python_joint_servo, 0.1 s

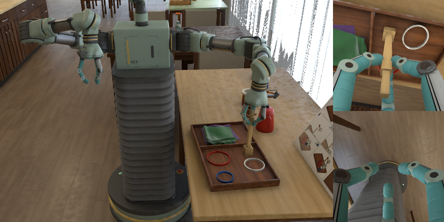R joints 116 45 -84 123 -117 120 -6, 423 -190 340, 25 0 -97, -70 -70 -18, 38, tips 0 -27 147, 23 13 146, -23 13 147. L joints 95 60 -92 76 -120 112 24, 523 457 177, -1 -9 -100, 71 70 -7, 12, tips 0 12 146, 16 -9 146, -9 -7 145. Torso joints 361. Base. Camera 1732 88 883, -88 1 -47, 3 100 -2
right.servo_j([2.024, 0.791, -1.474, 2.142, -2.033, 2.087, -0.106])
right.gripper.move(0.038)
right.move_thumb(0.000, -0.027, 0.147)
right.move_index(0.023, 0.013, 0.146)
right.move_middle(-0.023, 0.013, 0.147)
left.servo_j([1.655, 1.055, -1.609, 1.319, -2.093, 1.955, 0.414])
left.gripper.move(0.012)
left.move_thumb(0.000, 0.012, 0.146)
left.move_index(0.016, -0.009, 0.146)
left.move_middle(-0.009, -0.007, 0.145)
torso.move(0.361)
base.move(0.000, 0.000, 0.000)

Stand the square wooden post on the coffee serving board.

right.move_index(0.023, 0.013, 0.147)
right.move_middle(-0.024, 0.014, 0.147)
left.servo_j([1.637, 1.056, -1.604, 1.320, -2.090, 1.935, 0.423])
left.gripper.move(0.000)
left.move_thumb(0.002, 0.001, 0.140)
left.move_index(0.000, 0.005, 0.135)
left.move_middle(-0.004, -0.005, 0.143)
